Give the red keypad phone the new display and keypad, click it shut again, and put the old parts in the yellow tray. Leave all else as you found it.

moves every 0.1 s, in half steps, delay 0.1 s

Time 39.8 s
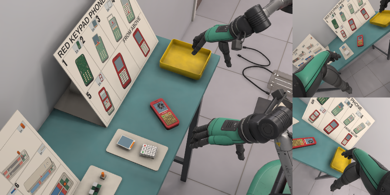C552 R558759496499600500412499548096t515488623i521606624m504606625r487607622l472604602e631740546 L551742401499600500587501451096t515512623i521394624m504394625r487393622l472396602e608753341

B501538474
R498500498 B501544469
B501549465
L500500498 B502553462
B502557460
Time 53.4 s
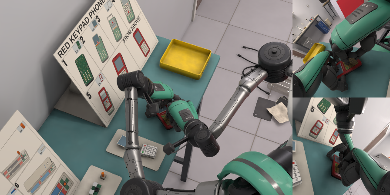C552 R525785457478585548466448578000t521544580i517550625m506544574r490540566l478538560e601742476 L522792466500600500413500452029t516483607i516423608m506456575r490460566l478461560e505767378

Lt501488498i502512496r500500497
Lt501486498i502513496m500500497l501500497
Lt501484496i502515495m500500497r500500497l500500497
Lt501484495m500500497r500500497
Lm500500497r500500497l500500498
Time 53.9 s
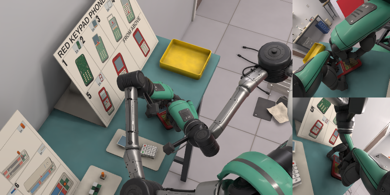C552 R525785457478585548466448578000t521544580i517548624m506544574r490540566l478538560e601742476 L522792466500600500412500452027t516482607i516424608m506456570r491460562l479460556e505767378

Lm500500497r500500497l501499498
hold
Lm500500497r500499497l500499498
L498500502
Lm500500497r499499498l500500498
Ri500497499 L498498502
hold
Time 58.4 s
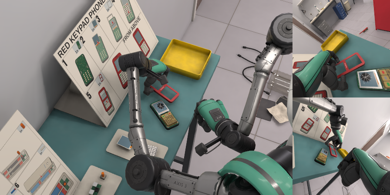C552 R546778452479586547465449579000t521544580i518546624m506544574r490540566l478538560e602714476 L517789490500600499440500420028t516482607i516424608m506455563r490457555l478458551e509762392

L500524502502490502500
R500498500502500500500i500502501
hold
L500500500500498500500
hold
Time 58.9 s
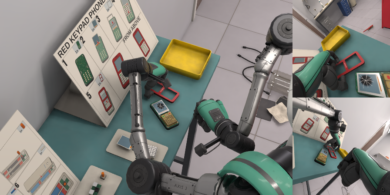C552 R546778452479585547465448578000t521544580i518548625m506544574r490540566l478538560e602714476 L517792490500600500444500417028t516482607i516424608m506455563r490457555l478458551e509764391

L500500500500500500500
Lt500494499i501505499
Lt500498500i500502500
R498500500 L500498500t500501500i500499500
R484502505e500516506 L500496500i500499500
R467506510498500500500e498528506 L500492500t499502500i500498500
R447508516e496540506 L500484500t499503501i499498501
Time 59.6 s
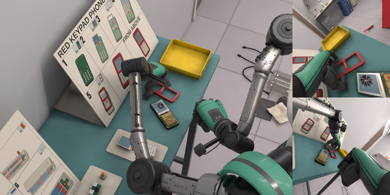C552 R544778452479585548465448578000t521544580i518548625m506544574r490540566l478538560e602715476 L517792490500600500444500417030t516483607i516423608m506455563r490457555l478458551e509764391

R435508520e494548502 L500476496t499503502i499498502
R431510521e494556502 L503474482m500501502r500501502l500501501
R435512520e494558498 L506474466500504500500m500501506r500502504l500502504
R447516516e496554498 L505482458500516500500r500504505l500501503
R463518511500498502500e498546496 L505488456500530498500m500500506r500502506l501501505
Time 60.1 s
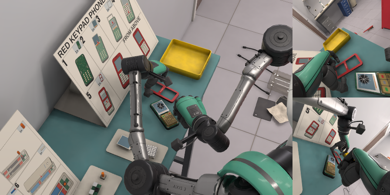C552 R529780457480586547465449579000t521544580i518548625m506544574r490540566l478538560e600727476 L518787487500600500444500417034t515487609i515420610m506456565r490458557l478459552e508763389

R480522505e500538498 L507498455498538498500m500500506r500501504
R494520502e502532500 L505498456498540500500l500500503
R500518500e504528502 L507498455498540500500r500500502l500500502
R500516500e504526502 L507496455500538498500r500500502l500500502
R500514500e504524500 L505496458500530498500
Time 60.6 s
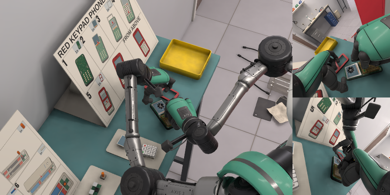C552 R524785459479586547465449578000t521544580i518548625m506544574r490540566l478538560e600737476 L519785474500600500419500441034t515487609i515420610m506456574r490460564l478460558e505763384

R502518500i499499500e504524500 L503498462498520500500r500500502
R500518502 L500500476498510500500
Ll500501501
hold
Ri500496499
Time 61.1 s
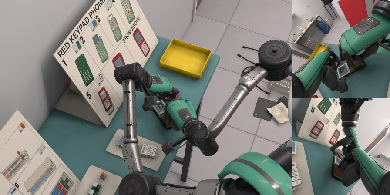C552 R524786458478585547466448578000t521544580i516552626m506544574r490540566l478538560e601740476 L520785467500600500413500451034t515487609i515420610m506456574r490460566l479461559e504764381

hold
Ri501495498
Ri501493498 L500500502
Ri501493498 L500500504
hold
Ri501492497
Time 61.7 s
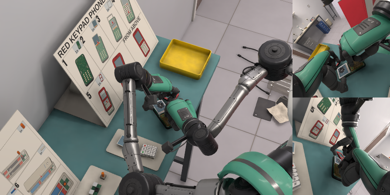C552 R524785458478585548466447578000t521544580i517551626m506544574r490540566l478538560e601740476 L520785468500600500413500451034t515487609i515420610m506456574r490460566l478461560e505764382

hold
Ri501491497
Ri501492497
R500514502i501491497 L496506502t501495498i501505498
R500512502i501491497e504514502 L496514506t500497500i500503500r500500499l501500499
Ri502491497e504516502 L498520506t501498498i501501498r500499500l501500500
R502512500 L498520504t500501500i500498500
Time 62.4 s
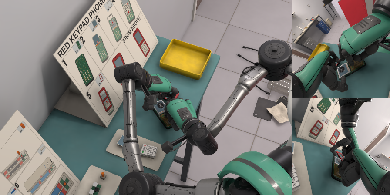C552 R524785459478585548466447578000t521544580i517549625m506544574r490540566l478538560e601740476 L520786468500600500413500451029t516484608i516423609m506456574r490460566l479461560e505764382

L498518502t500498499i500501499r500500499l500499499
L498514500t500499499i500501499r499500500l500499500
Ri501491497 Lt500501500i500501500
Lt501496499i501504499m500500499r500500499l500500499
Lt500498499i500501499m500500501r501500500l500501500
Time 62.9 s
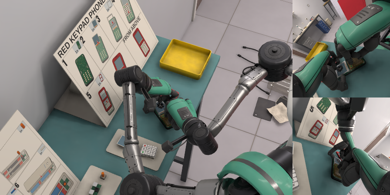C552 R524785459478585548466448578000t521544580i518548625m506544574r490540566l478538560e601741476 L520790469500600500413500451029t516483607i516423608m506456574r490460566l479460559e505765381

Lt501495499i501504499m500500499r500500499l500500499
Lt500501500i500499501m500500501r500500501l500500501
Lt500499500i500502501
Lt500497500i500504500
Ri500491496
Lt501497500i501505500
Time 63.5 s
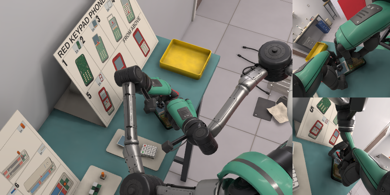C552 R524785459478585548466448578000t521544580i517548624m506544574r490540566l478538560e601741476 L520790469500600500413500451021t516478606i517428608m506456574r490460566l478461560e505765381

L498502500t500501500i500501500
Ri501491496 Lt500498499i500503499m500500499r500500499l500500499
Lt500495498i501506497m500500497r500500497l501500497
Ri501492497 Lt500493498i501508497
Lm500500497r500500497l501499497
Ri501491497 Lt500492498i501509497m500500497r500500497l501500498
Lt501492498m500500497r500500497l500500498
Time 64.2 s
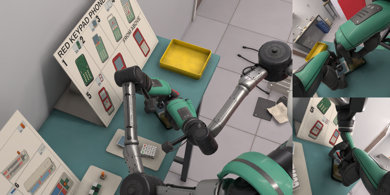C552 R524785458478585548466448578000t521544580i517547624m506544574r490540566l478538560e601741476 L520790469500600500413500451021t517478606i517429608m506456571r490460563l479460556e505765381

Ri501492497 Lm500500497r500500497l500500498
Lm500500497r500500497l500500498
Ri501493497
Ri501494497 Lt500492498m500500497r500499498l500499498
hold
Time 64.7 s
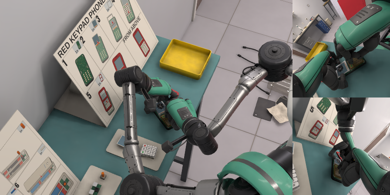C552 R524785459478585547466448578000t521544580i517546624m506544574r490540566l478538560e601741476 L520790469500600500413500451021t517478606i517429608m506456566r491460558l479460553e505765381

Lm500500497r499499498
hold
L500500502m500499498r499499499l500499499
L500498502
L500494502502500498500
Ri500495498 L500492502r500498499
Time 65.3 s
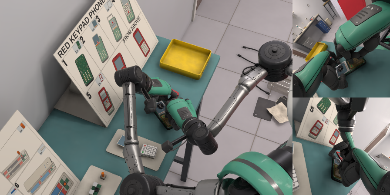C552 R524785459478585547466448578000t521544580i518546624m506544574r490540566l478538560e601741476 L520789469500600500413500451021t517478607i517429608m506455562r490458556l478458551e505765381

L500492502
L500490502
L500492502
hold
Ri500496498
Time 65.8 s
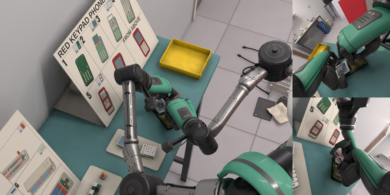C552 R524785459478585547466448578000t521544580i518546624m506544574r490540566l478538560e601741476 L520787469501600501413501451021t517478607i517429608m506455562r490457556l478458551e505765382

L498500500
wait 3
Ri500497498
Ri500498499
hold
Ri499499499
hold
Ri499500499
Ri499500500
R500512500i499501500 L500500500
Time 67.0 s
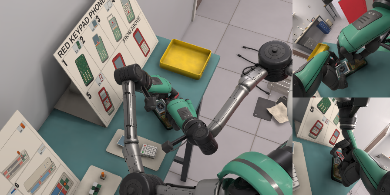C552 R524785458478585547466448578000t521544580i517546624m506544574r490540566l478538560e601741476 L520787469501600501413501451021t517478607i517429608m506455562r490457556l478458551e505765382

R500502500i499501500 L500496500
R500490502i498502500 L498490500i501507497
R500478502 Lt499493498
R502466498 Li501507498
R507450487i499502501
R517444479498498496500i500502501
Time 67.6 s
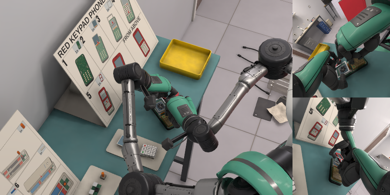C552 R524780458479586547465449578000t521544580i517546624m506544574r490540566l478538560e601738477 L520786469501600500413501451021t516478607i517429608m506455562r490457556l478458551e505764382

R528458476489490491500e513462515
R537484479483482483500e526460526
R543502481481476481500e532460530
R543512479479476479500e534466530 L506500502
R541514481479476479500e536468528 L520498507500490500500
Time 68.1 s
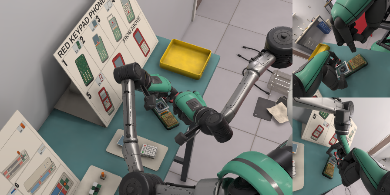C552 R531774453482591536452460578000t521544580i517548625m506544574r490540566l478538560e605730481 L520786469501600501413501451021t516478607i517429608m506455562r490457556l478458551e505764382

R539516481479478479500e536472526 L537496512500480502500
R541520483479478479500e538486525 L555500516498472502500
R541520483478478477500 L565500520498468500500
R539520483478476477500 L570502523500466500500
R539520483479476479500 L568504521500466502500
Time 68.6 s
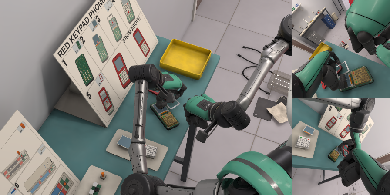C552 R543780447496599515430487570000t521544580i517548625m506544574r490540566l478538560e617726489 L532786473500600500425500434021t516478607i517429608m506455562r490457556l478458551e507767382

R539522481479476479500 L557518516500468502500e508514499
R539522481479478479500 L541528511500472500500
R537522481479478479500 L520532505500478500500
R537520483479478479500 L506526502502484500500
R537520483479476479500 L500516500
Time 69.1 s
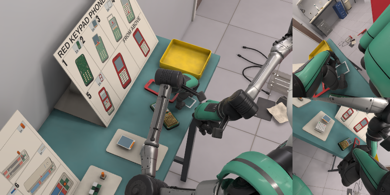C552 R553785441513599497417512555000t521544580i517548625m506544574r490540566l478538560e626730494 L542791476500600499443499418021t516478607i517429608m506455562r490457556l478458551e509771381

R535520484479478481500
R521514489485486489500 Lt502493498
hold
R500500500500500498500
hold
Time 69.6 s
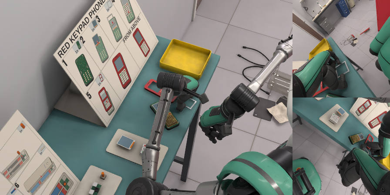C552 R560789438524596488413527542000t521544580i517548625m506544574r490540566l478538560e630732495 L542792476500600500445500417021t516478607i517429608m506455562r490457556l478458551e509771380

hold
L500504500498500500500t501497499i501503499
Lt499500500i500501500
L500500500t500501500i500499500
L498494498t499502500i499498500
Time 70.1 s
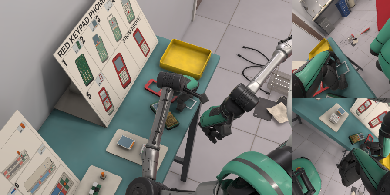C552 R560789438524596488413527542000t521544580i517548625m506544574r490540566l478538560e629732495 L542792476500600500445500417021t516478607i517429608m506455562r490457556l478458551e509771380

L486480495t500502500
R500498500 L473468490500504500500i500498500m500501503r500501502l500501501
L461470487500516500500m500501506r500503503l500500503
L455484485500530498500i500499500r500501505l501502504
L451494485500538498500m500500506r500501503l501502506
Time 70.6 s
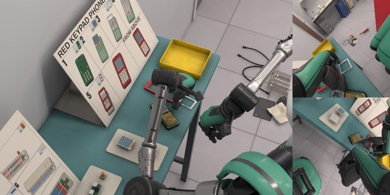C552 R560788438524596488413527542000t521544580i517548625m506544574r490540566l478538560e629732495 L537787474499600500439499421024t516480607i517426608m506456566r490459558l478459553e507768380

L451498485500540498500m500500506r500499504
L451496485500540500500m500500505r500501505l500501504
L453498485498538500500m500500503
L457498485498530500500r500501503
L461498487498520498500
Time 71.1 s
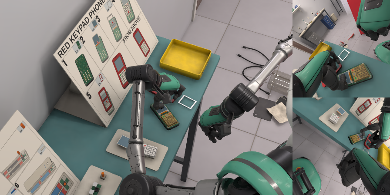C552 R560788438524596488413527542000t521544580i517548625m506544574r490540566l478538560e629732495 L524786470500600499416500446024t516480607i517426608m506456574r490460565l478461559e505764382

L473498492500510500500
hold
L500500498
hold
hold
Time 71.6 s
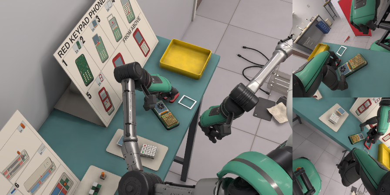C552 R560788438524596488413527542000t521544580i517548625m506544574r490540566l478538560e629732495 L520786469500600499413500451024t516480607i517426608m506456574r490460566l478461559e504763382

hold
hold
L502498500
hold
hold
L502500500
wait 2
L502502496500498500500i500501500
L501504492t500497499i500504499m500500499r500500499l501500499
L501506492502498500500t501500500i500501500m500500501r500500501l501500500
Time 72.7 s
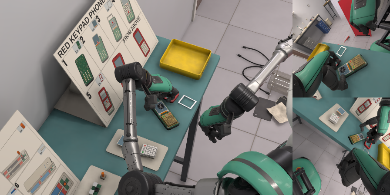C552 R560788439524596488413527542000t521544580i517548625m506544574r490540566l478538560e629732495 L520787468500600499413500451024t516480607i517426608m506456574r490460566l478461559e504764381

L500508496t501497499i501503499m500500499r500500499l500500499
L500514500t501499500i500499500m500500501r500500501l500500501
L500516500t500499500
L500514500
L500510500
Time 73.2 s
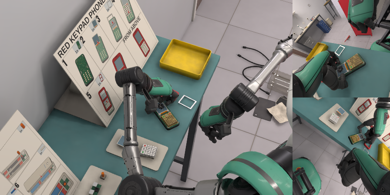C552 R560788439524596488413527542000t521544580i517548625m506544574r490540566l478538560e629732495 L520790468500600500413500450021t517478606i517428607m506456574r490460566l479461560e505765379

hold
hold
hold
Lt500495500i500504500
hold
L500500498i500504500
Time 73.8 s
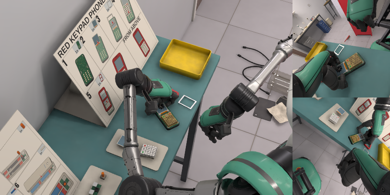C552 R560788438524596488413527542000t521544580i517548625m506544574r490540566l478538560e629732495 L520791468500600500413500450019t517476606i517429607m506456574r490460566l479461560e505765379

Lt500500499i500501500r500500499
Lt501498499i501504499m500500498r500500498l500499498
Lt501495498i501506498m500500497r500500497l501500497
L500500500m500500497r500500497l501499497
Lt501493498i501506498m500500497r500500497l501499497
Lt500493498m500500497r500500497
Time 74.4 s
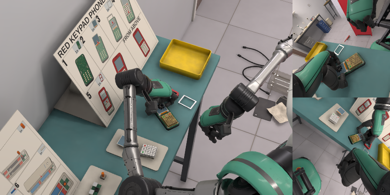C552 R560788438524596488413527542000t521544580i517548625m506544574r490540566l478538560e629732495 L520791468500600500413500450018t517476606i517430607m506456571r490460563l479460556e505765379

Lm500500497r500500497l500500498
Lm500500497r500500497l500500498
hold
L500494500m500500497r500499497l500499498
L500486500
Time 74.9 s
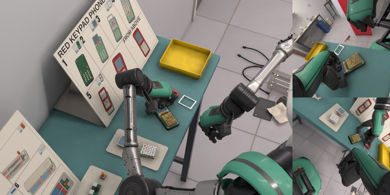C552 R560788438524596488413527542000t521544580i517548625m506544574r490540566l478538560e629732495 L520790468500600500413500450018t517476606i517430607m506456567r490460559l479460553e505765379

L500468500m500500497l500499498
L502452504500498500500
L508450524500490500500m500499498r500499499
L515458543500482500500
L520476557498472500500
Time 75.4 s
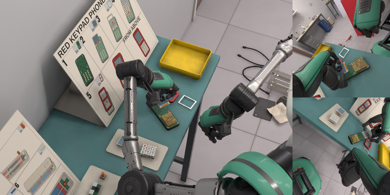C552 R559788438524596488413527542000t521544580i517548625m506544574r490540566l478538560e629732495 L522781472500600500417500445019t517476606i517430607m506455563r490458557l478459551e505762384

L520488559500466500500r499499499
L520496559500462500500
L520500559500462500500
L520500559502462500500
L520500559502464502500
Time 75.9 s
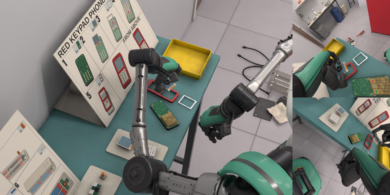C552 R559788438524596488413527542000t521544580i517548625m506544574r490540566l478538560e629732495 L527779487501600499438500422019t517476606i517430607m506455563r490458556l478459551e508761392

L520500559502462502500
L522500559500462502500
L520500559500462502500
L520500561502462500500
L520502561502462500500
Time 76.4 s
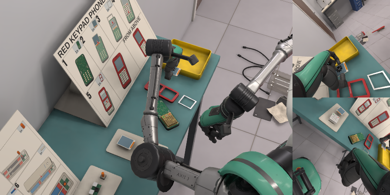C552 R560788438524596488413527542000t521544580i517548625m506544574r490540566l478538560e629732495 L531779500500600499463499407019t517476606i517430607m506455563r490458556l478459551e512759400

L520502559502462502500
L520502559500464502500
L520504557500464502500
L515510545502474502500
L510516531502486502500
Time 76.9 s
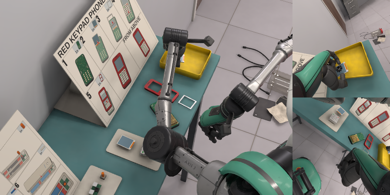C552 R560788439524596488413527542000t521544580i517548625m506544574r490540566l478538560e629732495 L537780516501600499495499400019t517476606i517430607m506455563r490458556l478459551e522755412

L505512516
hold
hold
hold
L507502510500502500500
L513502521502504500500
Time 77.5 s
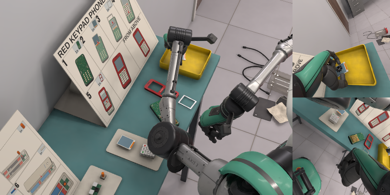C552 R560788438524596488413527542000t521544580i517548625m506544574r490540566l478538560e629732495 L537782518500600500497500400019t517476606i517430607m506455563r490458556l478459551e524755414

L518502525502506500500
L513502521502506502500
L509508511
L502516504500502500500
L500526500
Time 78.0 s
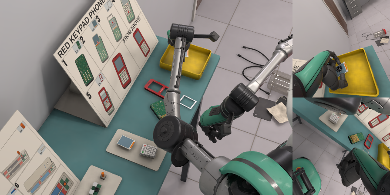C552 R560788439524596488413527542000t521544580i517548625m506544574r490540566l478538560e629732495 L540783523500600501493500400019t517476606i517430607m506455563r490458556l478459551e527754417

L500532500e500508494
L500532500
L498528500
L500520500
L500512500
